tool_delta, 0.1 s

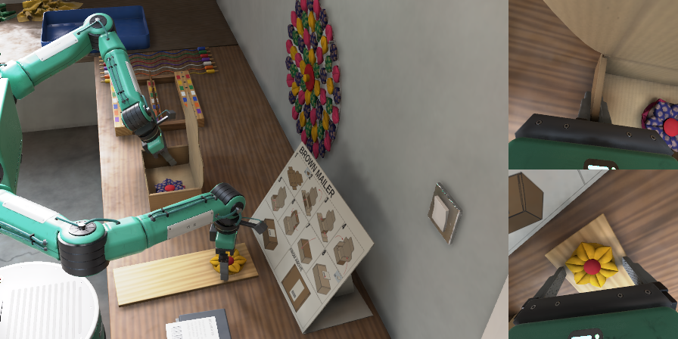R -41 1139 1104, 0 100 0, -10 0 -99, 110. L -243 1142 1555, 46 88 12, 25 0 -97, 9. Base. Camera 1963, 2 60 80, 100 -3 0

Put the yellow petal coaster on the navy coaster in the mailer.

R500500500500500500496 L499500503500503500499 B500500500
